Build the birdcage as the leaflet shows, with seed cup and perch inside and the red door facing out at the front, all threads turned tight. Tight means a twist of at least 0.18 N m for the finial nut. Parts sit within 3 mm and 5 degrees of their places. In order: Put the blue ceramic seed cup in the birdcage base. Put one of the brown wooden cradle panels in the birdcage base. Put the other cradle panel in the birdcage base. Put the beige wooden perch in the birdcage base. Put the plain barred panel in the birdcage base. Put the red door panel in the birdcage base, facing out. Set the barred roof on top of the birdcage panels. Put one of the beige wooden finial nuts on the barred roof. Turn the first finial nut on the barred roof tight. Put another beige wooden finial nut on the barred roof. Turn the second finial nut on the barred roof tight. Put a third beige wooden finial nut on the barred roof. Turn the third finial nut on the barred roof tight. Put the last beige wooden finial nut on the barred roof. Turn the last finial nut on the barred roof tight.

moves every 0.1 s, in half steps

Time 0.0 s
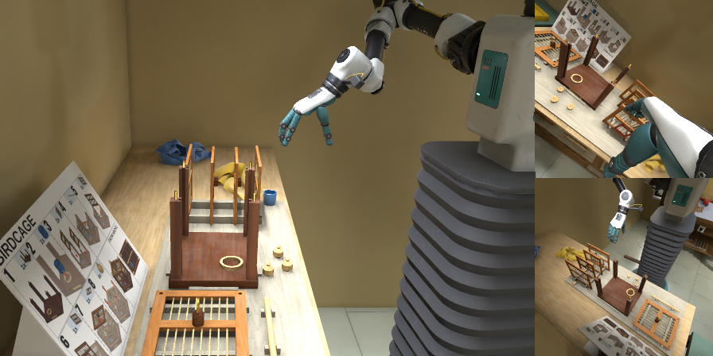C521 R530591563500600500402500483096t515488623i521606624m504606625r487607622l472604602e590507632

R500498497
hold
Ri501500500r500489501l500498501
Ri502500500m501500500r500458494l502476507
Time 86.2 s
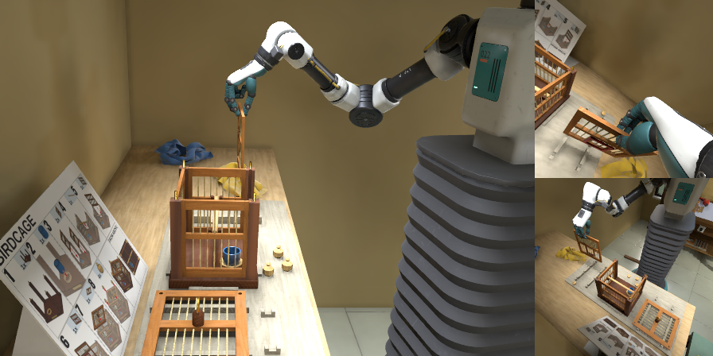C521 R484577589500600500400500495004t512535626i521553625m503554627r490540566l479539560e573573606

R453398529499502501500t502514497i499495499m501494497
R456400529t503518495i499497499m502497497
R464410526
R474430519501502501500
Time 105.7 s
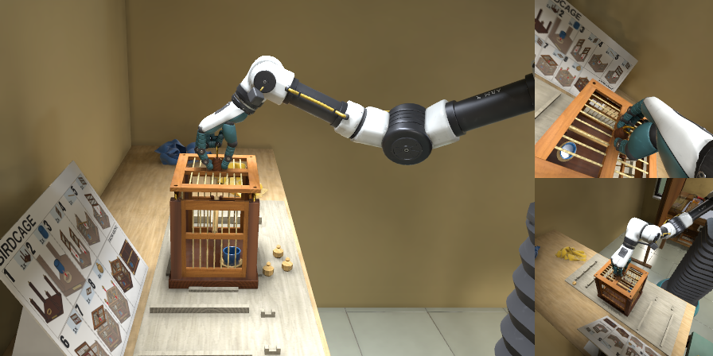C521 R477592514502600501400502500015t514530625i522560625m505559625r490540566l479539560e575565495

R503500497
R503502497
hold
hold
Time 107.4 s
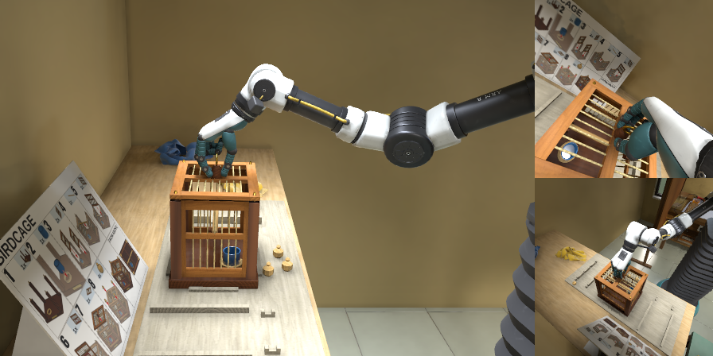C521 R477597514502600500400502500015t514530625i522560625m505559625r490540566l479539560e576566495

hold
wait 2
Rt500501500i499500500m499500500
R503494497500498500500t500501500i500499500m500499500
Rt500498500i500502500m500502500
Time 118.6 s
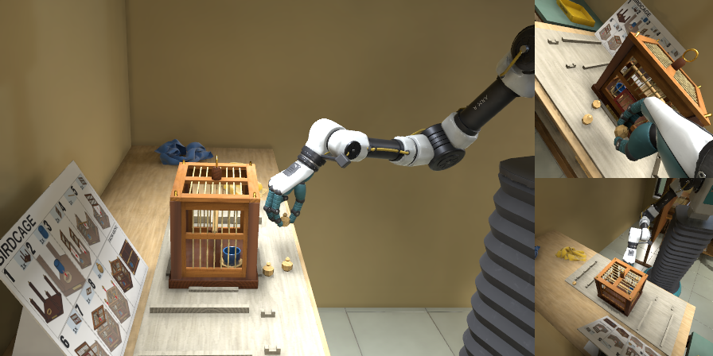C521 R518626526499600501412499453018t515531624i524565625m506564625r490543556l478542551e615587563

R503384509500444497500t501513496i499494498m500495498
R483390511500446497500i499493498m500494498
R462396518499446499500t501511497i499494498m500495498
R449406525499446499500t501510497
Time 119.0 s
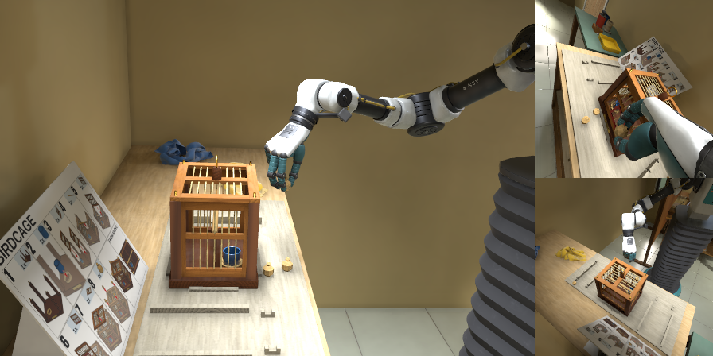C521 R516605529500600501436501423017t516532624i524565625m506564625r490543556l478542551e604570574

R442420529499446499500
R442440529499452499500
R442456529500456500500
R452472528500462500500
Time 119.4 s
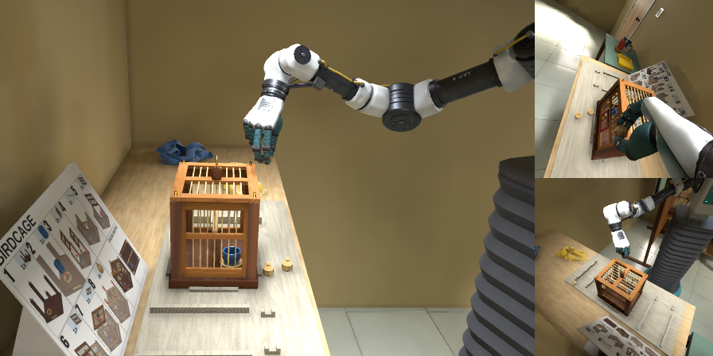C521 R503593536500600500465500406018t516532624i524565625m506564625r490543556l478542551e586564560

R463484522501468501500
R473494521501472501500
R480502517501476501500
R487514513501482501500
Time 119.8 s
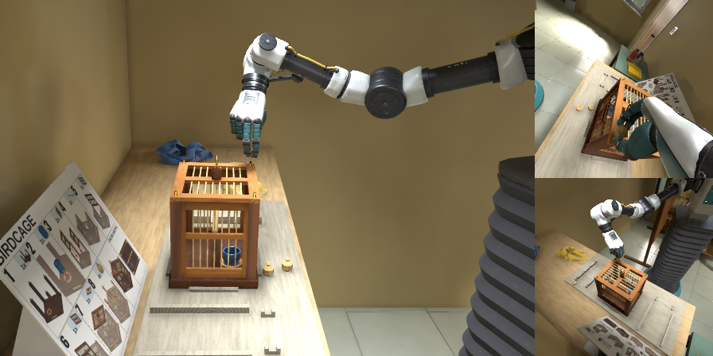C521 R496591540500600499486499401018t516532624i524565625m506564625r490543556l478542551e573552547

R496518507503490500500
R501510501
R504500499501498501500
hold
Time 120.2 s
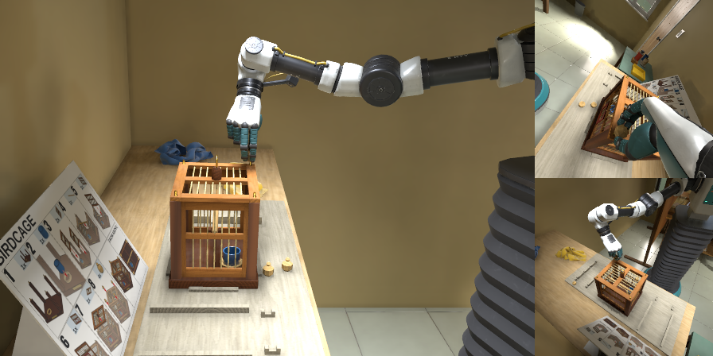C521 R495594541500600500491500400018t516532624i524565625m506564625r490543556l478542551e569546542

hold
hold
hold
R509500497
R510502499
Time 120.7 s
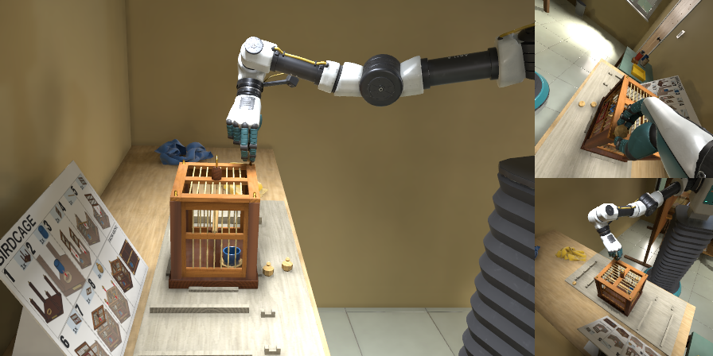C521 R495595541500600500491500400018t516532624i524565625m506564625r490543556l478542551e569546542

hold
hold
R507498499t500512497
hold
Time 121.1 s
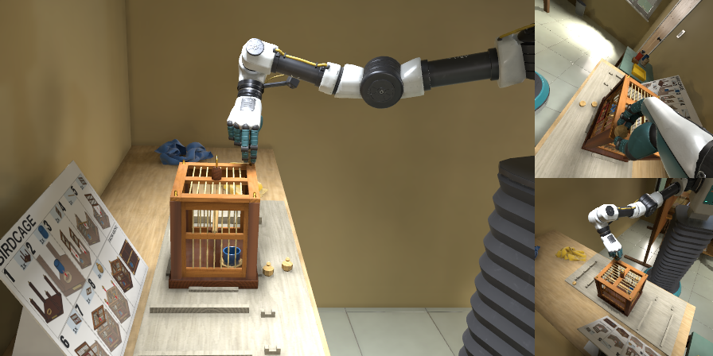C521 R495595541500600500491500400018t516532624i524565625m506564625r490543556l478542551e570547543

hold
hold
R506498497500502500500t501512496i499493498m500494498
R506502497500506500500t502520493i498489497m500490496r500500501l501500501
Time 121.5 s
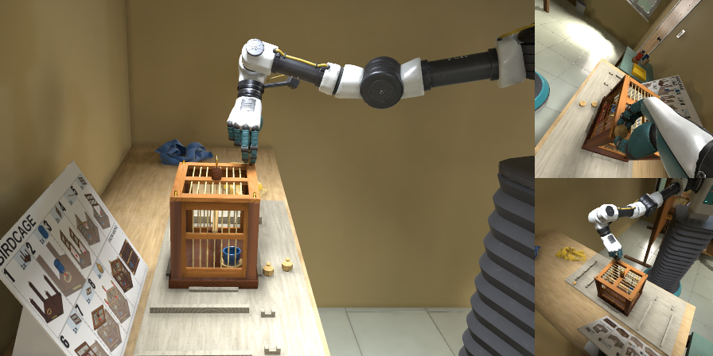C521 R495596541500600500491500400017t515532624i524565625m506564625r490543556l478542551e570547543

R506504497500514500500t502523491i498488496m500489495r499500500
R507502499500522500500t502523491i498487496m500488495
R506498500500538500500
R506498500501552501500m499489496l500500499
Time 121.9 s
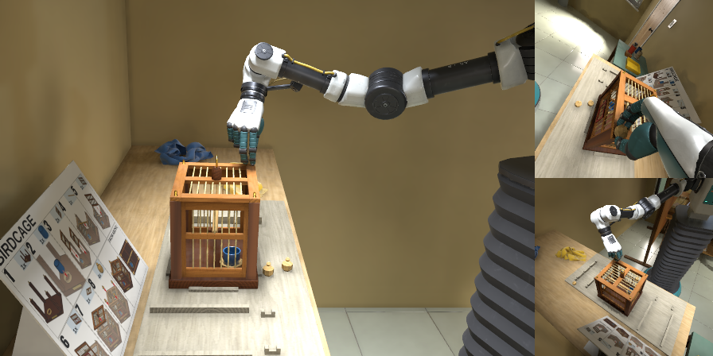C521 R495597541500600500475500403016t515533624i525564625m507563624r489542556l478542551e575556549

R507498499501568501500
R507498499499582501500
R506498497499590501500t503521493i497489497r500501500
R506498497500592500500
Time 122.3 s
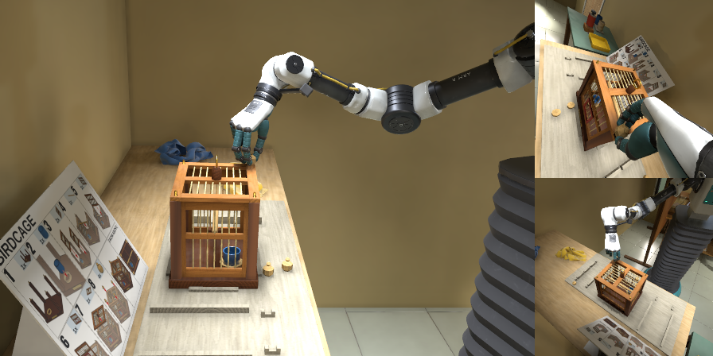C521 R496597541500600501429500429016t514533624i525564625m505564625r489543556l478542551e589567561

R504498496500594500500t504519493m500490496
R504498496500600500500t504517494i498489497m500491497
R504498496501606501500t504516495i498490497
R503498497501606501500t503515495
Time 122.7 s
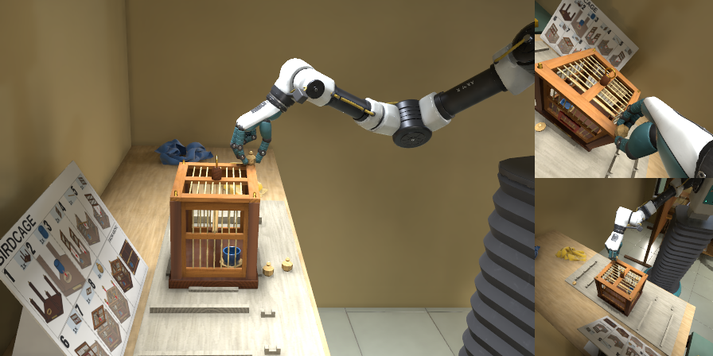C521 R496597541500600500401500489016t515533624i524565625m505564625r490543556l478542551e594576558

R501498496500608500500t502514495i498491497m501492497
R503498497501608499500
R503498497501608499500t502514495
R503498497501608499500t502516495
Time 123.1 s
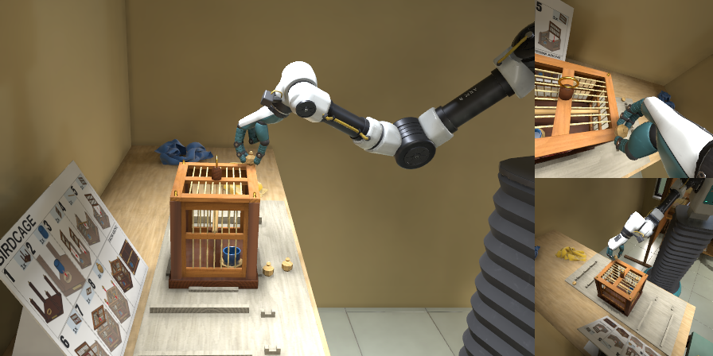C521 R496597540500600499420500559017t515532624i524565625m506563625r490543556l478542551e589581536

R501498496501608499500t502518494i498489497m500491497
R501498496503608497500t503520493m500491496
R503496497503602497500
R503496497501586499500t503519494
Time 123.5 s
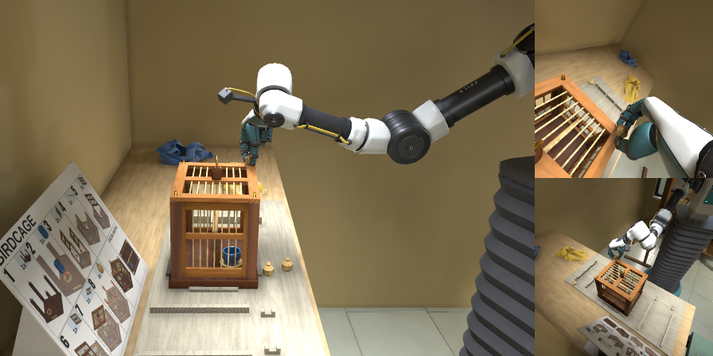C521 R496597540500600500480500598016t515532624i525564625m506563625r490543556l478542551e578571519

R503496497501572499500
R501496499501564499500
R503496497501544499500t502518494i497491497m499492497
Rt502517494m500493497
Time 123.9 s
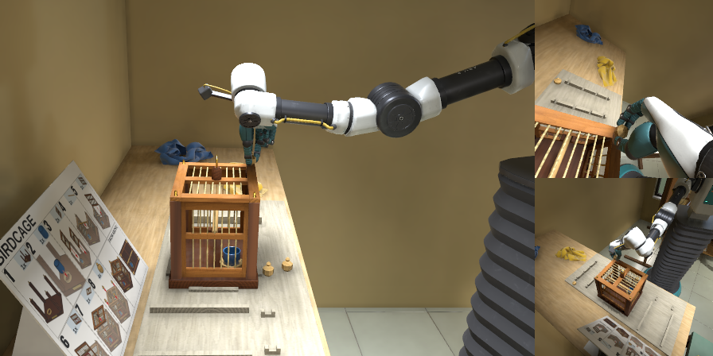C521 R495597540501600501523499597016t515532624i524564625m506563625r490543556l478542551e570555513

Ri498491497
hold
Rt502518494i498489497m500491497
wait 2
R506496500
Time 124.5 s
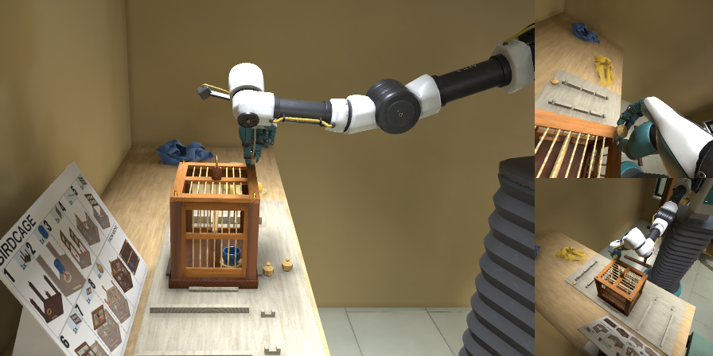C521 R495597540501600501525499597017t516533624i524565625m506564625r490543556l478542551e570554512

Rt502517494m500492497
hold
Rt502516495i498490497m500493497
hold
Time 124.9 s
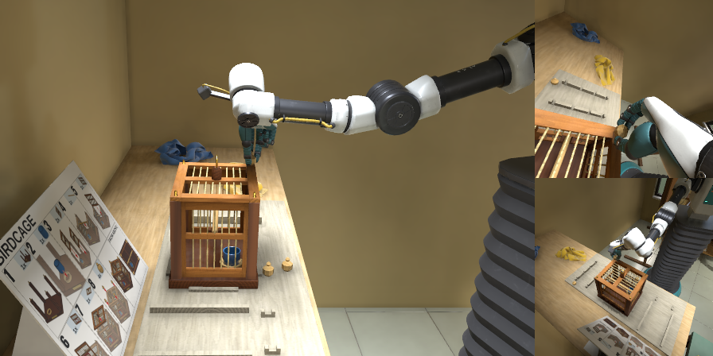C521 R495597540501600501524499597017t516532624i524565625m506563625r490543556l478542551e570555512

hold
R507498499499492501500t501510497i499494498m500496498
R506498500499478501500t500502500i500499500m500499500
R506498500500454500500t500498500i500502500m500502500
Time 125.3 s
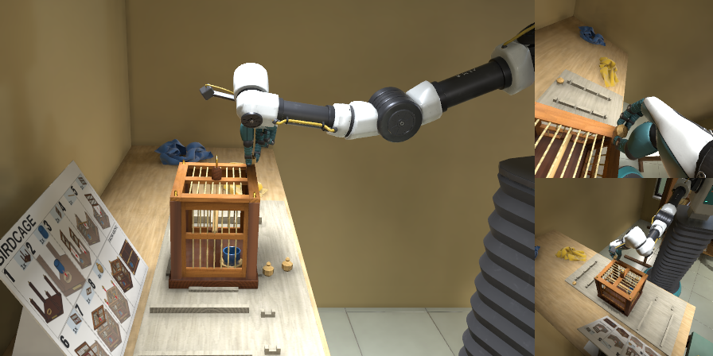C521 R496597540500600500515500599019t517531625i524565625m506563625r490543556l478542551e572559514

R506496500500436500500t499497500i500504500m500504500
R506498500500422500500t499496500i500505500m500505500
R504496501500408500500
R504496501500394500500t499497500i500501500r500499502l500499501
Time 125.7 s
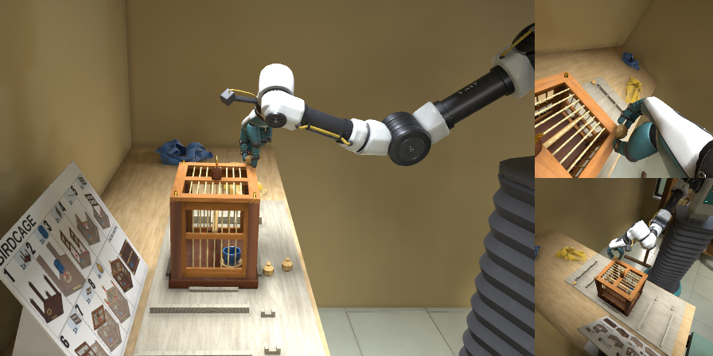C521 R496597540501600500458500591027t516527625i524570625m506569625r490543556l478542551e581574522

R503494500501388501500t499497500r500500504l501498505
R503494500501386501500r500499504l500499504
R503496500500386500500r501497504l501498504
R503496500499386499500r500498504l501499504
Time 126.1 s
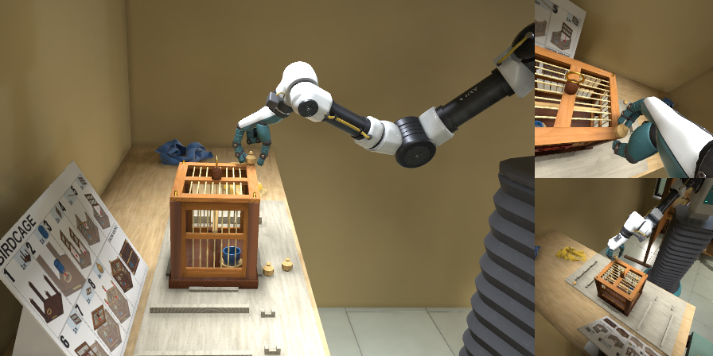C521 R496597541500600502406500534030t515525625i524570625m506569625r490541561l478539556e591581541

R501496499497386500500r500499505l501499504
R501494499497388500500
R500494500497394500500i499499500
R500494500497400500500r500500501
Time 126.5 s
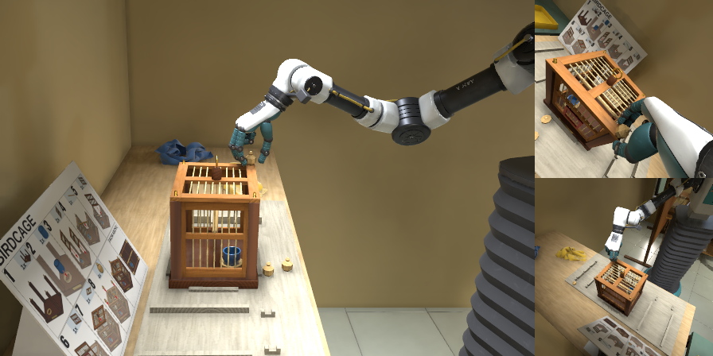C521 R496597541500600502409501459030t515524625i524569625m506569625r490540566l479539559e594573560

R500494500497404500500l500500501
R500496500499406499500
R500496500499414499500
R500496497497428500500
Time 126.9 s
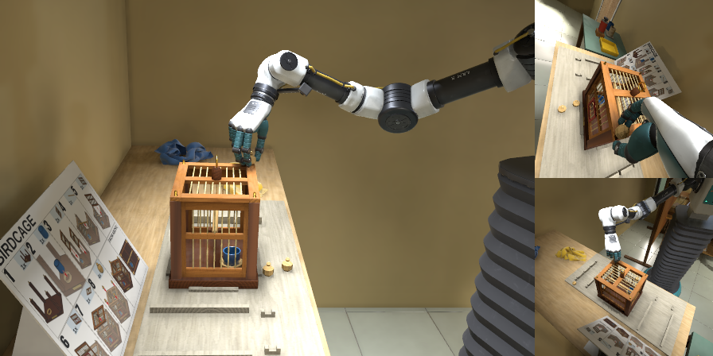C521 R496597541500600501450501414029t515524625i523569625m506569625r490540566l478539560e585564557

R503494497497438500500
R504494499500444500500
R504494499500454500500
R506496497500472500500
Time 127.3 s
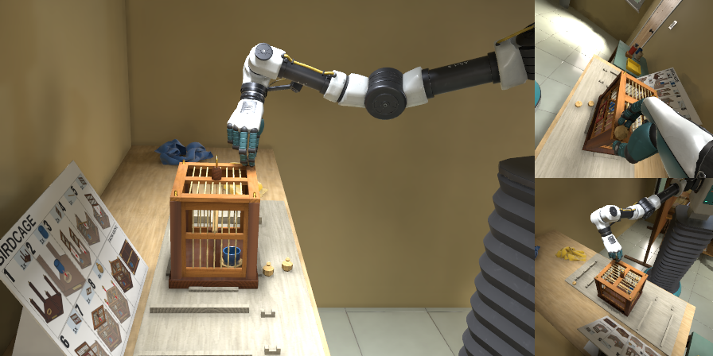C521 R495597541500600500483500401029t515524625i523569625m506569625r490540566l478539560e574554547

hold
hold
R506494500
Rt500504500i500497500m500497500
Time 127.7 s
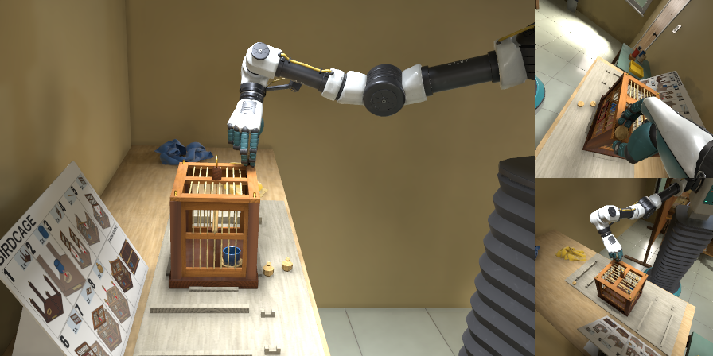C521 R496597541500600500485500401029t515525625i523569625m506569625r490540566l478539560e572552545

Rt500505500i500495500m500496500
R503496497501502501500t500505500i500495500m500496500
R503496497501506501500t500504500i500495500m500496500
R504496499500510500500t500507498i500497499m500498499l500501499
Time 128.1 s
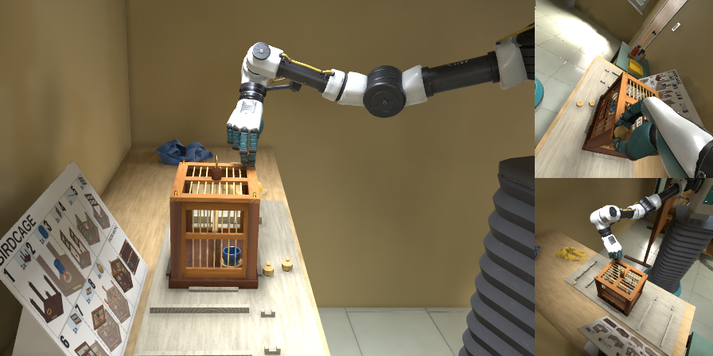C521 R495597540500600500483500402020t515529625i524564626m506564625r490540566l478539560e573553546

R506496500500522500500t501517494i499493497m500494497r500500497l501501498
R504496501500538500500t502522492i499491496m500492496l501500497
R504496499501558501500t502519493i498490497r500500497l501500497
R504494499499576501500t503521493i498488497m500490497r500500497
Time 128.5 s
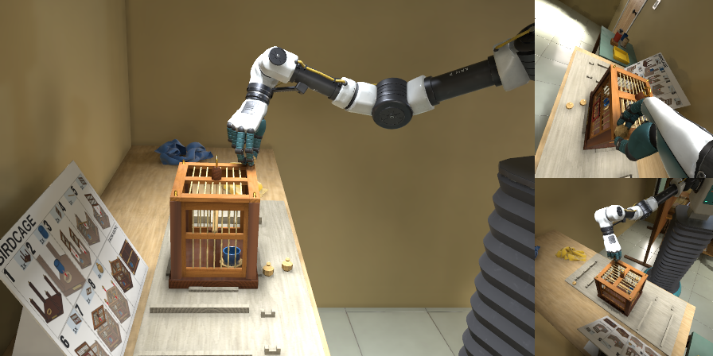C521 R495597541500600501453501412017t515532624i524564625m506563624r490540563l479539556e580561553

R506494497499586501500t503521492i497487496r500500497l501501498
R504494496499590501500r500500497l500500498
R504496496499594501500
R503496497499596501500t503523491m499489495r500501497l500500498
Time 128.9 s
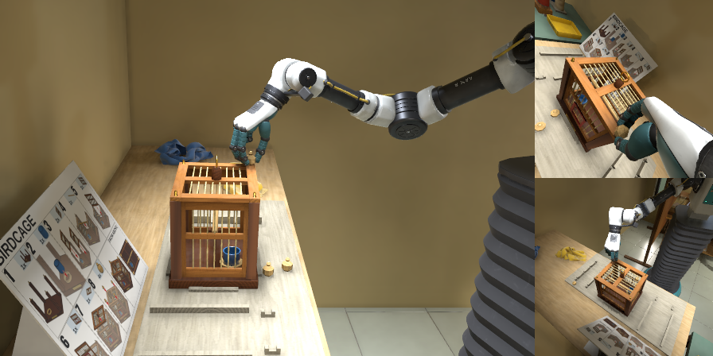C521 R496597541500600500410500456016t515532624i524564625m506563625r490540560l479539554e592570562

R503496497500600500500i498486495l500501498
R503494497500606500500t503522492i498487496m500490496r500501498
R501494499500608500500t503521492m500491496r500501498l500501498
R501496499500608500500t503520493i498488496
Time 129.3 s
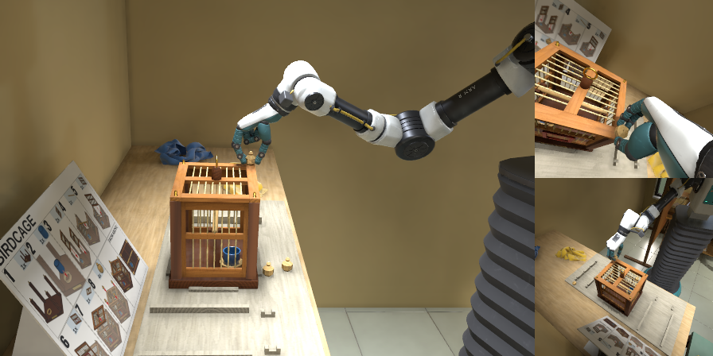C521 R496597541499600499404499527016t515532624i524564625m506563624r490542557l478541552e593580550

R501496499501610499500t502519493i498489496m500492496r499501499l500501499
R501494499501610499500m500493497r499501499
R501494499501608499500t502518494i498490497
R503494500501610499500t502519494i498490497
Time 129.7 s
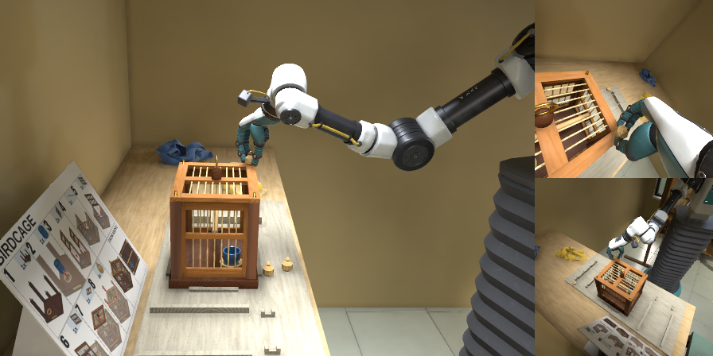C521 R495597540499600499448500586016t515531624i524563625m506562624r490542556l478542551e586579529

R503494500501608499500t503520493r500501500
R503494500501594499500
R506494500501578499500t503518494i498491497m500494498
R506494500501568499500t504520493i498490497
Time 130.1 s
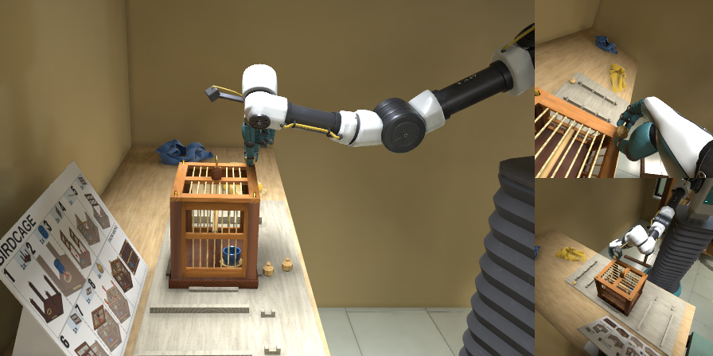C521 R495597540499600501508500600017t515531624i524563625m505562624r490543556l478542551e575565516

R506494500501550499500
R506494500500526500500m500493497
R506494500499508499500
hold
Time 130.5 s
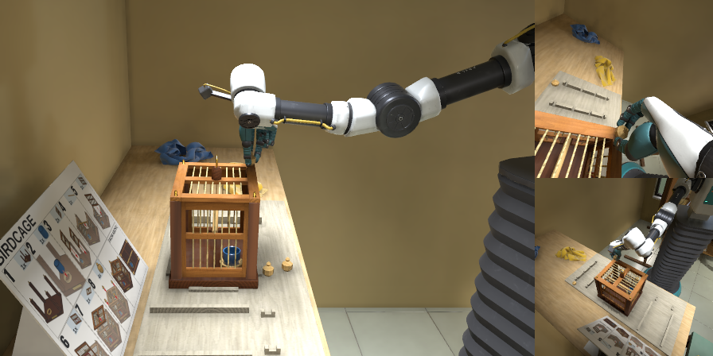C521 R495597540499600501525499597016t515531624i524563625m505562624r490543556l478542551e570556513

hold
R506494500500490500500t502515496i498493498m500496499
R506494500500478500500t501505499i499498500m500499500
R506494500501454499500t500499500i500501500m500501500
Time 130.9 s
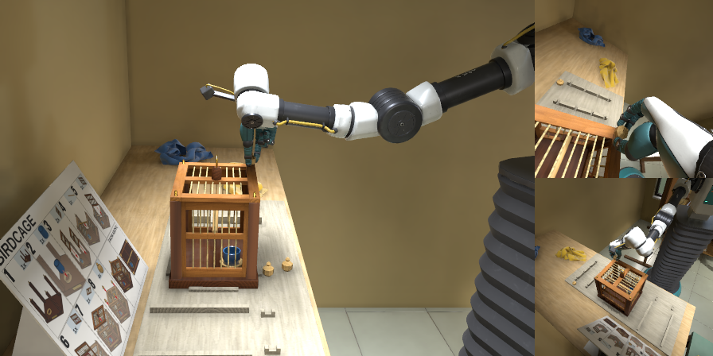C521 R495597540499600501515499599018t516530624i523564626m505562625r490543556l478542551e572559514

R506496500500436497500t500497500i501503500m500503500
R506496500500424497500t499496500i501505500m500505500
R503496500499410499500i500504500
R503496500500394500500m500502500
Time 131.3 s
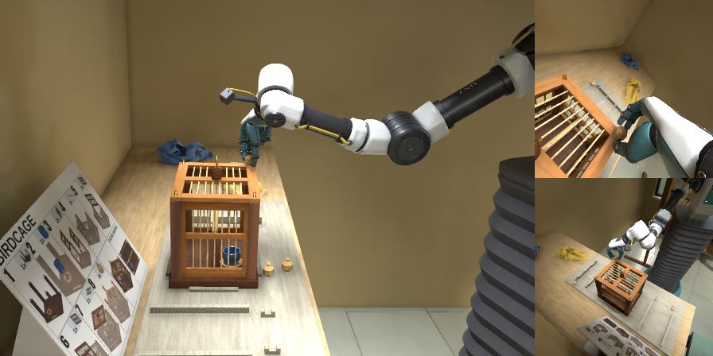C521 R495597541500600500459500591027t515526624i524568625m505567625r490543556l478542551e581574522

R504496499500388500500r500499502l500499501
R504496499500386500500t500499500m501501500r500498503l500499504
R503496497500386500500i500501500r500497504l500499503
R503496497499386499500m501502501r500499506l501499505
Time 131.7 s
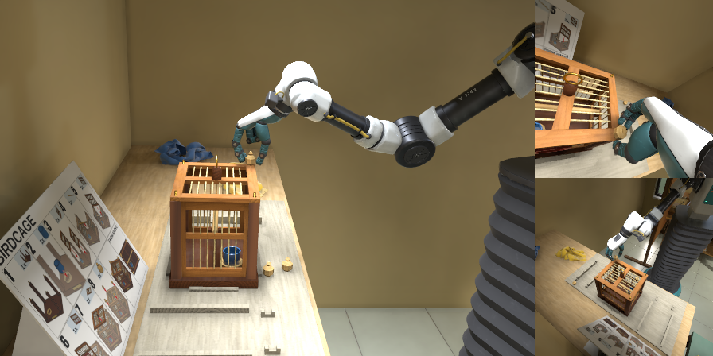C521 R496597541500600501406499535029t515525624i524569625m506568625r490540560l478540554e591581542

R503496497499386499500
R501496499499388499500r500500504l500500503
R501496499497396500500l500500502
R501494499497402500500r500500502
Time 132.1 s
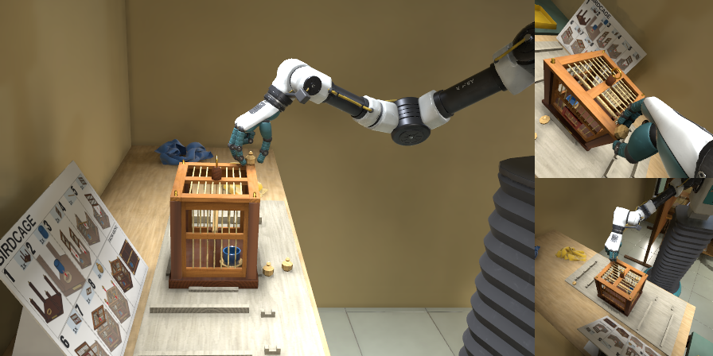C521 R496597541500600502408501460030t515525624i524569625m506569626r490540565l478540558e593573560

R501494499497404500500
R500496500499404499500r500500501l501500501
R500496500499412499500
R501496496499428499500l501499501
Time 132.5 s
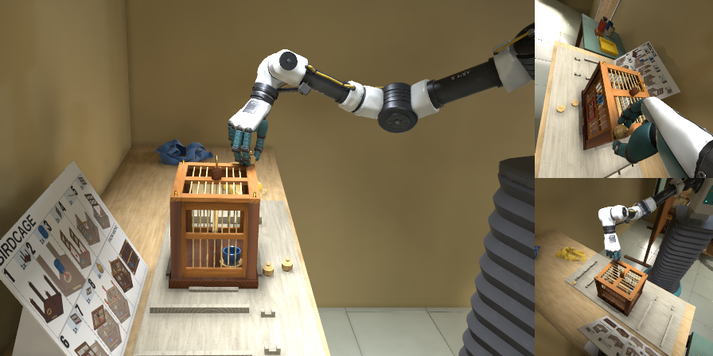C521 R495597541500600501450501414030t515525624i524569625m506569626r490540566l479540559e584564557

R504496496499444499500
R504494499500452500500
R504494501500454500500
R506494497500460500500
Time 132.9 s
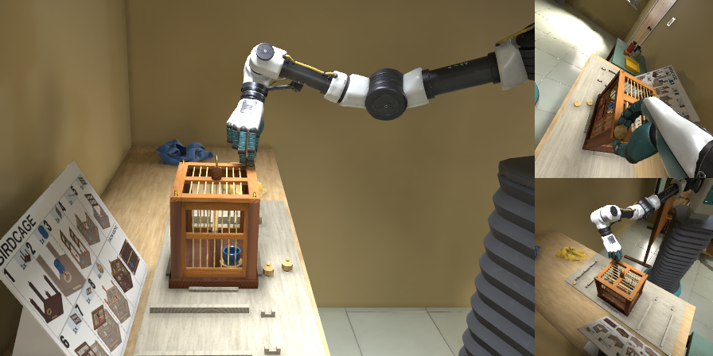C521 R495597541500600500481500402030t515525624i524569625m506569626r490540566l479539560e574555548

R507496496500476500500
R506496497
hold
hold
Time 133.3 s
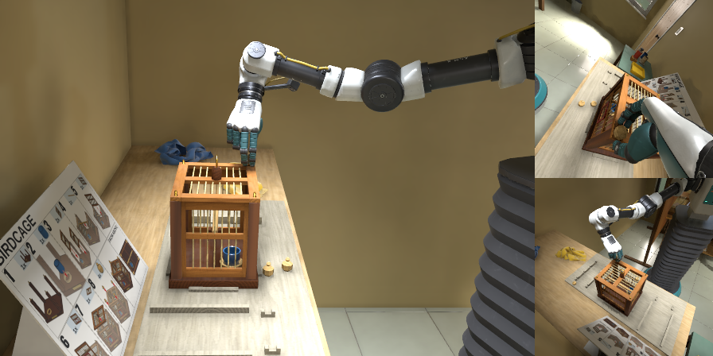C521 R495597541500600500488500401030t515525624i524569625m506569626r490540566l479539560e571549544

hold
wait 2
R509494497
hold
hold
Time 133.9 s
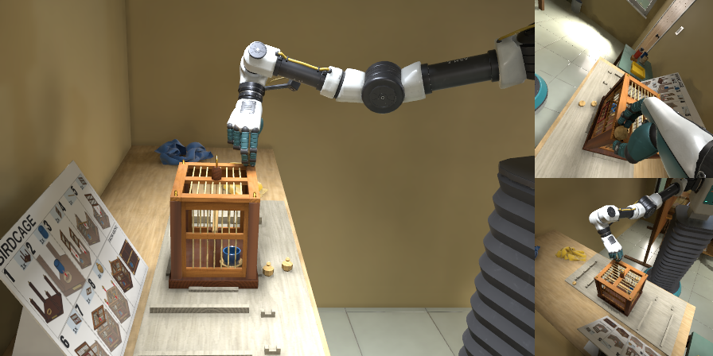C521 R495597541500600500488500401030t515525624i524569625m506569626r490540566l479539560e571550544

R506496497
R506496497
Rt500504500i500496500m500496500
Rt500505500i500495500m500494500
R504496499500502500500t500505500i500495500m500494500
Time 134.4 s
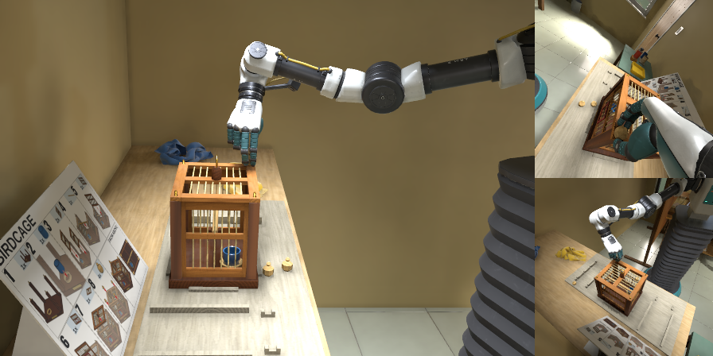C521 R495597541500600500488500401022t515528624i524565625m506565626r490540566l479539560e571550544

R504496499500506500500t500501500i500499500m500499500
R506496497500510500500t501513496i499494498m499494497r500500498l500501498
R506496500501522501500t502524491i498489496m499489494r500500497l500500497
R504496499501538501500t503528489i498487496m499486494r500500497
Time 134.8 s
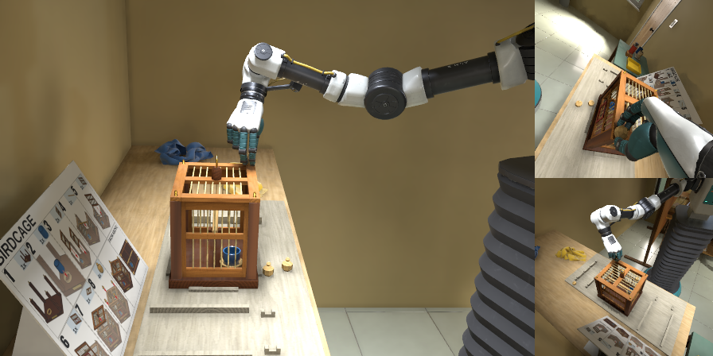C521 R495597541500600501477501403016t515532624i524563625m506563624r490540564l479539558e574554547

R504494499501558501500t503527489i498487496r500500497l501500497
R506494497499574501500t503528489i498485495m500487495r500500497
R506494497499582501500t503526489i497486495m500488495r500500497l501501498
R504494496499588501500t503525490m500489495r500500497l500500498
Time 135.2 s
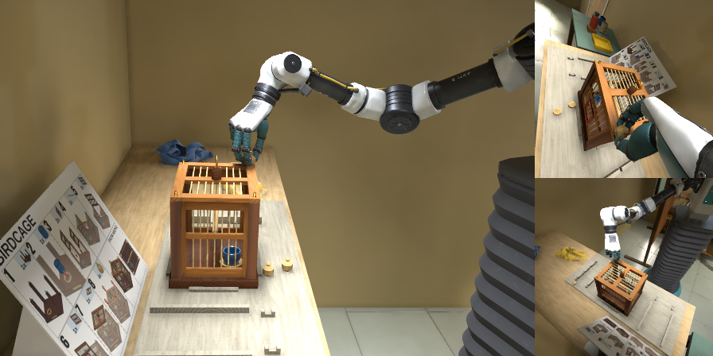C521 R496597541500600501432501426015t515532624i524563625m505562625r490540560l479540555e586565559

R504494496500592500500t503521492i497489496m500490496l500500498
R503494497500598500500t502519494i498490497m501491497r500501497l500500498
R503496497499602501500t502516495i499491497m501492497l500501498
R503496497499606501500t502515495m501493497
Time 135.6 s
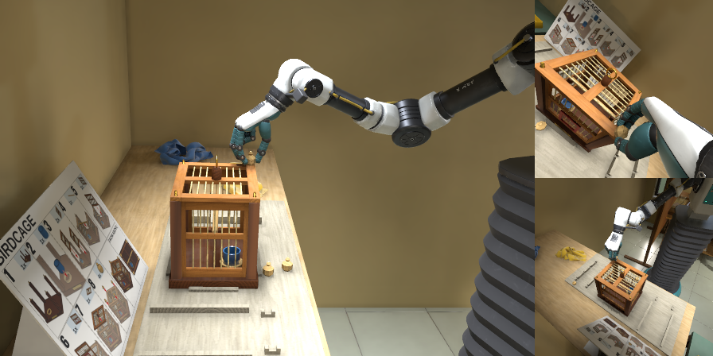C521 R496597541500600500401500486016t514532624i524563625m506563625r490541557l479540552e594574559

R503496497500608500500t502514495i498492497m500493497r500501499l500501499
R501494499501610499500t503513496i498493498l500501499
R501494499501610499500t503515495i498492497r500501499
R501494499501612499500t503520493i498489497m500491496r499501499
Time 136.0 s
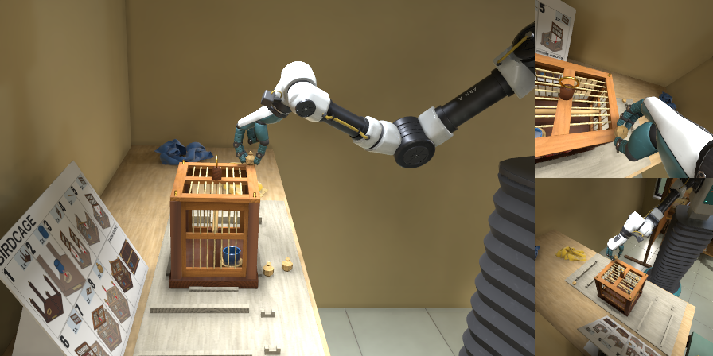C521 R495597540500600499418500558017t515531624i524563625m506563625r490542556l478541551e590581540

R503494500501612499500t503522492m500490496r499501499
R503494500501612499500
R503494500503608497500r500501500
R504494499503594497500t503521493m500492497
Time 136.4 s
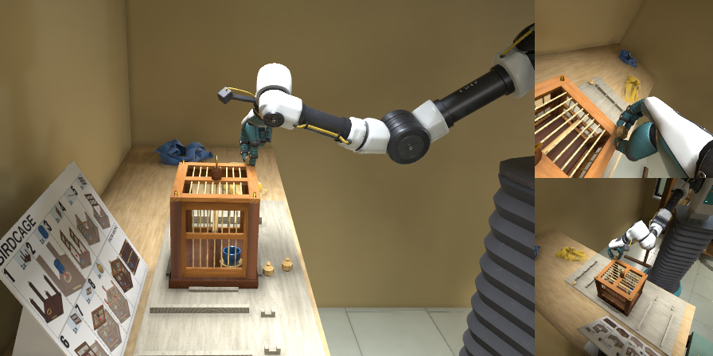C521 R495597540499600500480500598016t515531624i524562625m506562625r490543556l478541551e580573521

R504494499501578499500t503519494i498491497m500493498
R504494499500568500500t502518494i498492497
R506494500500554500500t502516495m500494498
R506494500500530497500t503515496i498493498
